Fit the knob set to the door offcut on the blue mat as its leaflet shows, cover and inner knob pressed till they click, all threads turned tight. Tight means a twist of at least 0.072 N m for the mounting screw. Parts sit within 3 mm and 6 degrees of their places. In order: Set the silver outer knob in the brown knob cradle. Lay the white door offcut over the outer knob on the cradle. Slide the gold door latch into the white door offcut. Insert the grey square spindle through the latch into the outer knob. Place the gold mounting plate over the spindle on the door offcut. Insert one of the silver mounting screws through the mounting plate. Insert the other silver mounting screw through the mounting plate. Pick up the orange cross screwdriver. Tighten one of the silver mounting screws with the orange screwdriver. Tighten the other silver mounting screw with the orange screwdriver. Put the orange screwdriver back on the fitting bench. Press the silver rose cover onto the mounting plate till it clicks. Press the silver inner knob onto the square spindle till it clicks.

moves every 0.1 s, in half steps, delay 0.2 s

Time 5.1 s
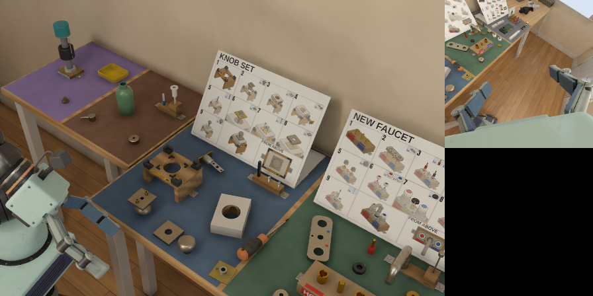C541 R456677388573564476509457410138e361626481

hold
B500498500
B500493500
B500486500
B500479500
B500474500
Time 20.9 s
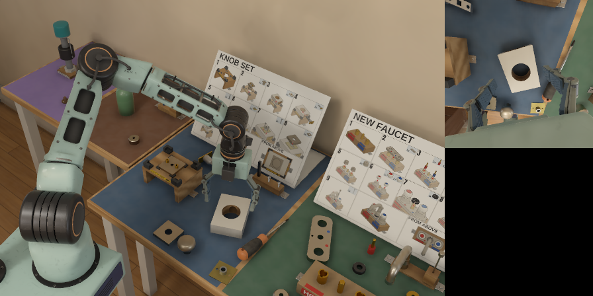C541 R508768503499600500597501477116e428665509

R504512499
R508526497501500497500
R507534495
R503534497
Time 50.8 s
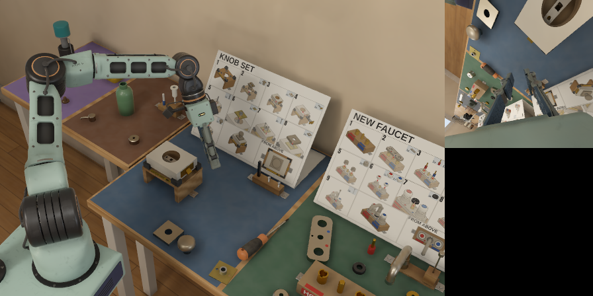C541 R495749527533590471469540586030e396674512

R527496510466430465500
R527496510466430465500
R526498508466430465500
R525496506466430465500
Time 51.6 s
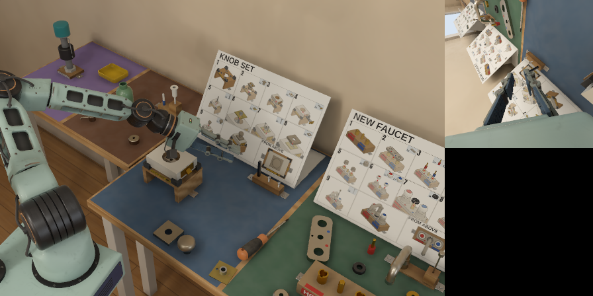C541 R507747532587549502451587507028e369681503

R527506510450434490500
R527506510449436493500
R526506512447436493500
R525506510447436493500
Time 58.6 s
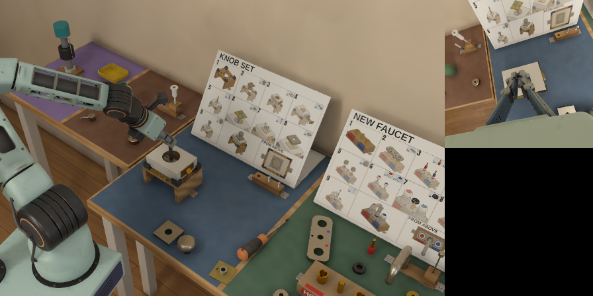C541 R463743539535582546579501439007e362652480

R500510500
R500510500
R500512500e499510509
R500512500e499512509
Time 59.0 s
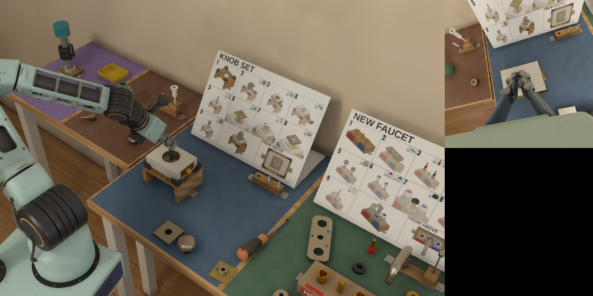C541 R463745539535582546579501439007e362653481

R500510500e500508506
R499510498e499506504
R498512501e500506506
R500512500e500506506
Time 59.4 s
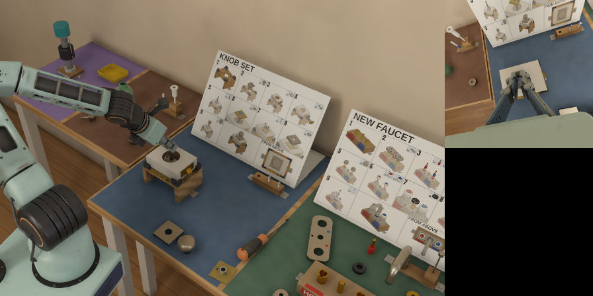C541 R463747539535582546579501439007e362655483

R500510500e500506506
R500510500501500502500e500506506
R500510500
R498508501
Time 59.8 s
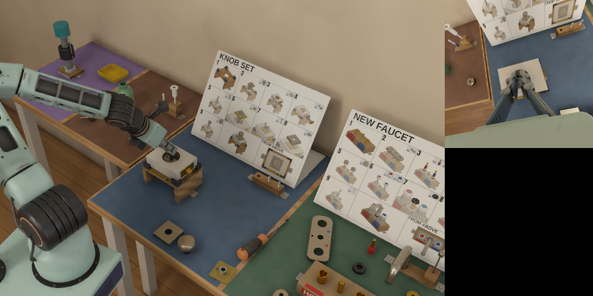C541 R463750539535582546579501439007e362657484

R498504501
hold
hold
R500502500500500500517
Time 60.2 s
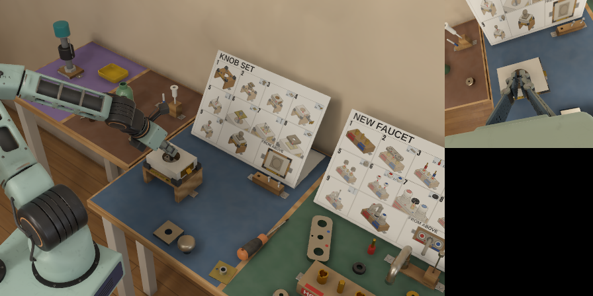C541 R463751539535582546579501439007e362658485

hold
hold
hold
hold
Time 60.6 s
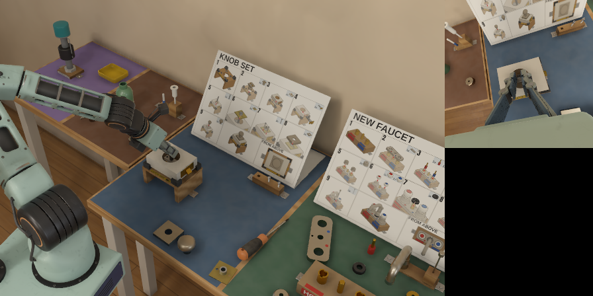C541 R463752539535582546579501439020e362658485

hold
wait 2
R500474500
R504450492501502502500
R519452457498514505500
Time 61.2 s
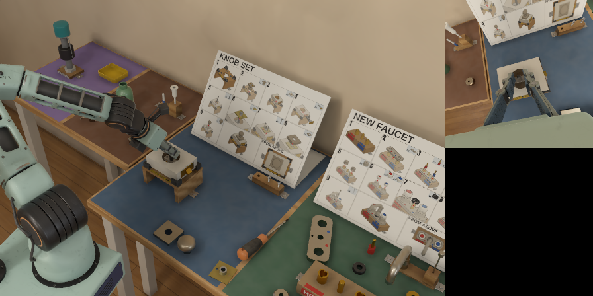C541 R463751539535582546579501439024e362658485

R536470423496528508500e509476484
R546482403495536510500e512486498
R550490395495540510500e520490508
R553494392495540510500e525492517
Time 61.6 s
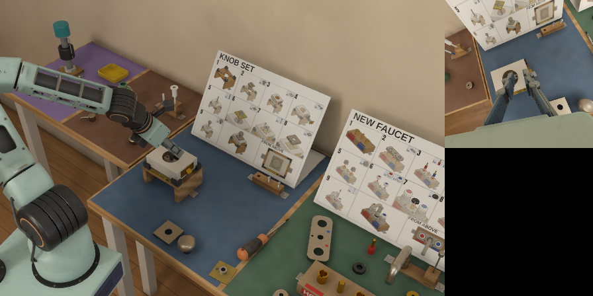C541 R469742527537584540570503428024e364651480

R553496392493540511516e535496526
R551500393493540511500e544498533
R550504391493542511500e554498538
R551508393493542511500e566498542
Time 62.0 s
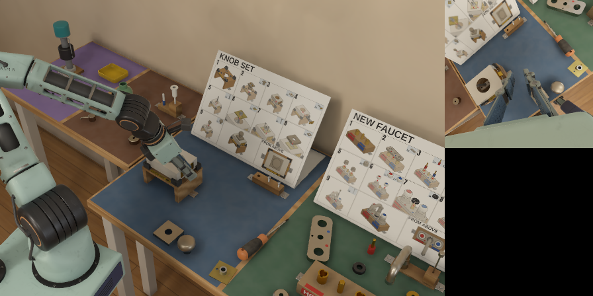C541 R480741504540588525545505411031e370648483

R551510393493540511500e579500542
R551514393493540511500e589500543
R550518395493540511500e599504539
R547528400493540511500e607510538
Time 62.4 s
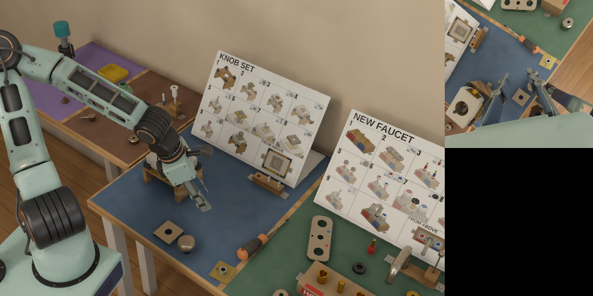C541 R492742480537592510516504401040e384646491

R541540411493538511500e608516534
R528552441496524506500e586514522
R515560469e560510513
R502564489
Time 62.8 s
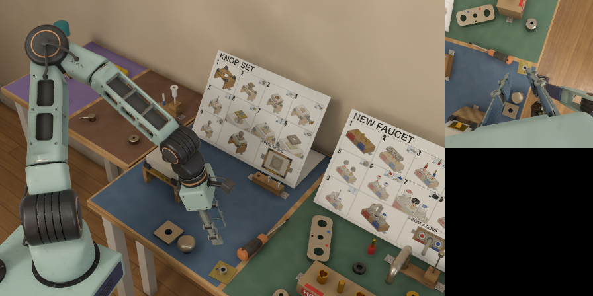C541 R502750460530595497488500401040e408647499

R499566498
R498566501
R498562501
R500536500
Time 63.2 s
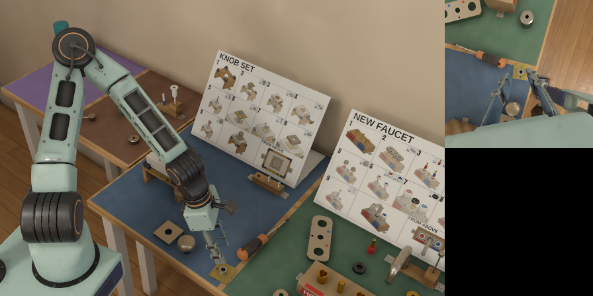C541 R503764457530595496486500401040e420650501

R500512500
hold
hold
R503510497
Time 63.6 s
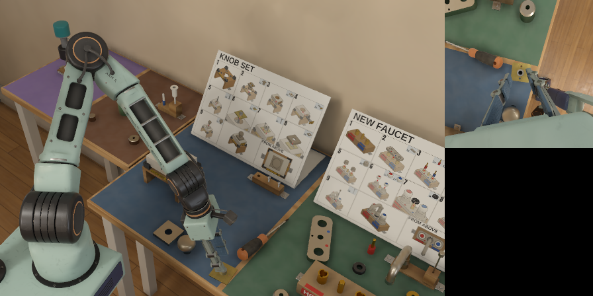C541 R503771457530595496486500401040e426654503

R507522495499498498500
R507530495
R503530497
R501522497
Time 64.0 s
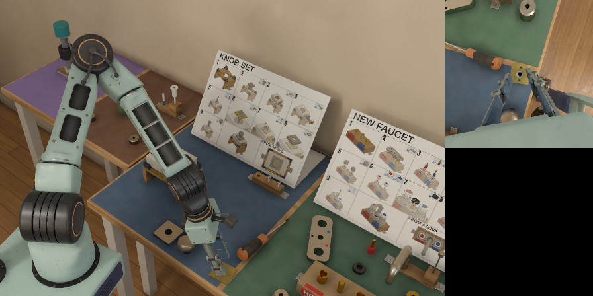C541 R504775457531595496487500401040e428656504

R500514500
R500506500
hold
hold
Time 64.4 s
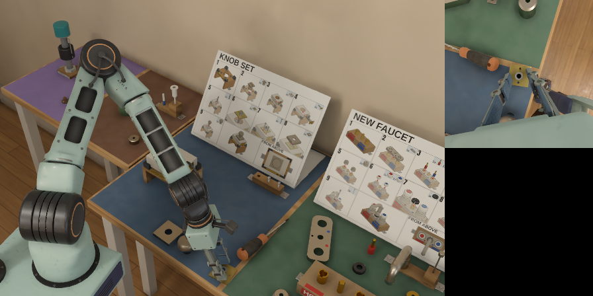C541 R505779456531595496487500401040e431660506

R501500502500500500460
hold
R500500500
hold
hold
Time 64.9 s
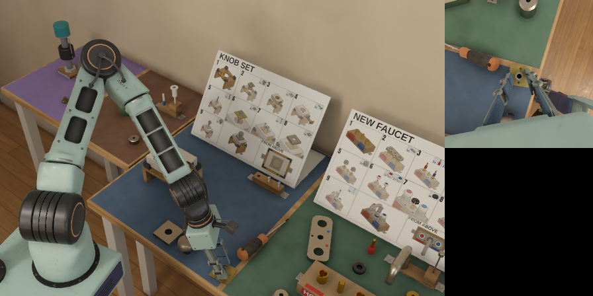C541 R505779456531595496487500401028e431660506

hold
hold
hold
hold
